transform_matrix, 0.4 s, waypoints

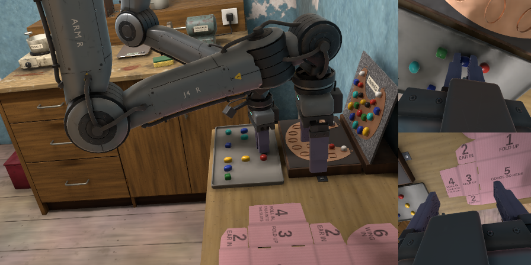R 358 -173 201, 0 0 -100, 0 -100 0, 94. L 277 144 22, 0 0 -100, 21 -98 0, 15. Base. Camera 247 -813 609, -13 87 -48, 99 7 -13
right matrix: 1.000 0.000 0.000 0.358 0.000 -1.000 0.000 -0.173 0.000 0.000 -1.000 0.201; gripper: 0.094
left matrix: 0.979 0.206 -0.001 0.277 0.206 -0.979 0.003 0.144 -0.001 -0.003 -1.000 0.022; gripper: 0.015
base: 0.000 0.000 0.000

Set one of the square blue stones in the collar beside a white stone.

left matrix: 0.977 0.214 -0.002 0.300 0.214 -0.977 0.003 0.155 -0.002 -0.003 -1.000 0.055; gripper: 0.000
